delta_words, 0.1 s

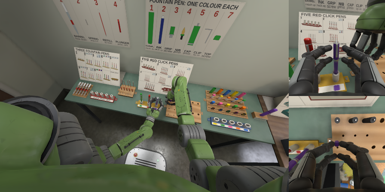R 211 770 409, 0 100 1, 98 0 -21, 10, tips 18 -13 146, 18 13 146, -18 8 144, -18 -7 144. L 100 738 406, 36 2 93, 93 0 -36, 24, tips 19 20 146, 18 -20 146, -18 -20 146, -18 21 147. Base. Camera 840, 0 86 52, 100 0 0

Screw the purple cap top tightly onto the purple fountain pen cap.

R left 22 up 41 near 3 tipnear 1 ccw 16 close 10t500505498i500492497m500500500r500500499 L right 0 open 1t500501500i500500500m500500500r500500500 B500500500
